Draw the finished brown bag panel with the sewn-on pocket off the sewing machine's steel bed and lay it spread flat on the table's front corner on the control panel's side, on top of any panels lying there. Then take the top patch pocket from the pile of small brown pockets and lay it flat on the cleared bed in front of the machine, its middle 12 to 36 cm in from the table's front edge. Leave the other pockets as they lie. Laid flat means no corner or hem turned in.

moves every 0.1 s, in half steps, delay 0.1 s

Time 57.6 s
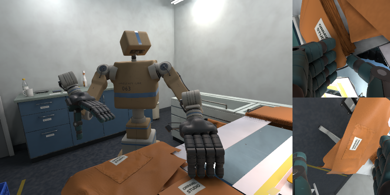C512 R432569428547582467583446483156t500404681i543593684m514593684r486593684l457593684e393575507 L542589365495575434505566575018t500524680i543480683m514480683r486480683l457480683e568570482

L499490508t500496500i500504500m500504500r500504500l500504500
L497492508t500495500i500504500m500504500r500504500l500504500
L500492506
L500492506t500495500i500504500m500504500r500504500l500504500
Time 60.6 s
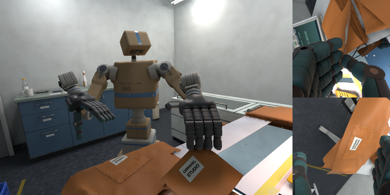C512 R432569428547582467583446483156t500404681i543593684m514593684r486593684l457593684e393575507 L543567369495568427505573568000t500511681i543492684m514492684r486492684l457492684e576564482

L529432512498490500500
L537416515498486500500
L545410515498484500500
L553418516498484500500
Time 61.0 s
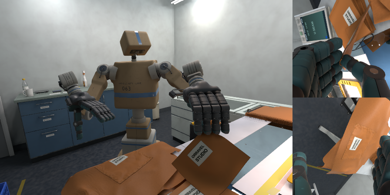C512 R432569428547582467583446483156t500404681i543593684m514593684r486593684l457593684e393575507 L551551372501567426499574567000t500511681i543492684m514492684r486492684l457492684e582555479

L567442519498482500500
L581470522498480500500
L592492525498480500500
L598500527498480498500
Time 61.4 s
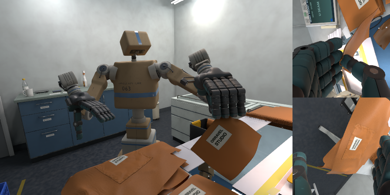C512 R432569428547582467583446483156t500404681i543593684m514593684r486593684l457593684e393575507 L568544375512566426490575565000t500511681i543492684m514492684r486492684l457492684e594546484

L600506527498478498500
L598506527498478500500
L598506527498480500500
L596506529498480500500
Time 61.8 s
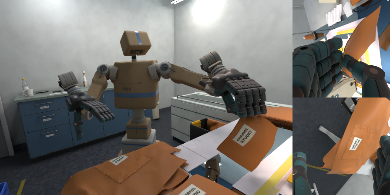C512 R432569428547582467583446483156t500404681i543593684m514593684r486593684l457593684e393575507 L590546381523565428480576562000t500511681i543492684m514492684r486492684l457492684e607538496

L580514536498482500500
L555524544498486498500
L518538559500492498500
L487550571
